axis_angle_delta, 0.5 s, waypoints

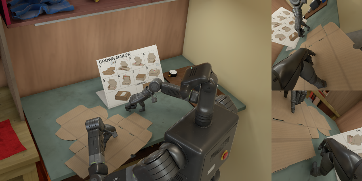R 551 -253 856, 7 1 -100, 68 73 6, 29, tips 16 16 107, 16 78 108, 6 44 75, -10 40 66, -22 39 60. L 478 31 863, 1 1 -100, -23 97 1, 70, tips 15 10 122, 15 -106 124, 6 -44 75, -10 -40 66, -21 -39 60. Base. Camera -401 859 2097, 52 -61 -59, -75 -67 3

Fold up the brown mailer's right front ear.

right position: -4.2 2.0 2.6; gripper: 2.9; thumb: 0.0 0.0 0.0; index: 0.0 0.0 0.0; middle: 0.0 0.0 0.0; ring: 0.0 0.0 0.1; little: 0.0 0.0 0.0
left position: -0.3 0.4 -1.4; rotation: 0.91 0.39 0.11 2.6; gripper: 5.5; thumb: 0.0 -0.3 0.0; index: 0.1 1.5 0.4; middle: 0.0 0.0 0.0; ring: 0.0 0.0 -0.1; little: 0.0 0.1 0.0
base: 0.0 0.0 0.0
